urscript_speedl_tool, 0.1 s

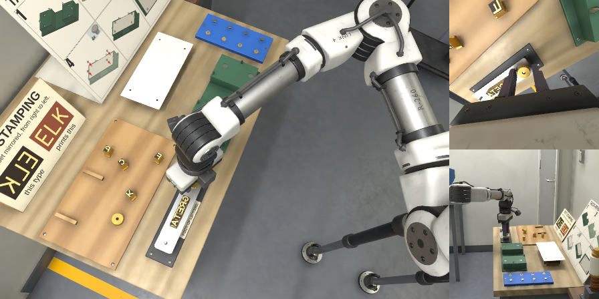R 5 722 239, 0 100 0, 71 1 70, 32. Base. Camera 771, 9 91 40, 99 -10 0

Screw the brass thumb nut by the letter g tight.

speedl(in_tool([0.000, -0.001, 0.004, 0.01, -0.03, -0.42]), a=5)
rq_move(254)
set_base([0.000, 0.000, 0.00])
